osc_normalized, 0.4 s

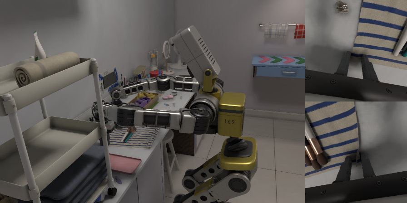R 577 -20 773, 0 0 -100, 99 12 0, 24. L 560 174 773, 0 0 -100, -99 -13 0, 27. Base. Camera -159 1219 1492, 35 -86 -37, -93 -36 -6

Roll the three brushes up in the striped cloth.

[-0.014, -0.003, -0.009, -0.003, -0.007, 0.004, 0.70, -0.022, -0.001, -0.012, -0.002, -0.005, -0.004, 0.69, 0.000, 0.000, 0.000]
